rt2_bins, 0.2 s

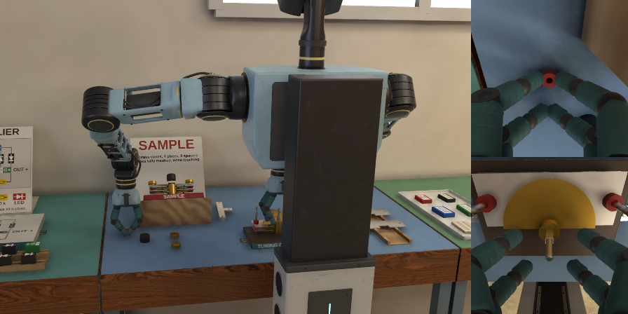R 244 5 73, -9 0 -100, 0 -100 0, 52, tips 19 -34 130, 19 35 131, -19 27 130, -19 -26 130. L 358 452 17, -9 0 -100, 0 -100 0, 10, tips 19 13 131, 19 -13 131, -19 -7 128, -19 5 128. Base. Camera -1187 435 666, 95 -19 -26, -19 -98 2

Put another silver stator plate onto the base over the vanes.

0 137 120 151 128 126 118 141 128 129 128 128 124 129 128 128 128 128 128 128 128 128 128 128 128 128 255 128 128 128 128 128 128 128 128 128 128 128 128 128 128 128
